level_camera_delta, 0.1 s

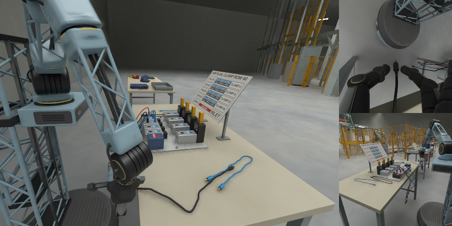R -162 491 447, -29 88 39, -26 -46 85, 26, tips 0 -26 176, 30 125 157, 0 23 178, -30 125 157. Base. Camera 1309, 2 32 95, 100 -5 0

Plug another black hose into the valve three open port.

R500502502500500500501t500501499i500500500m500500500r500500501 B500500500
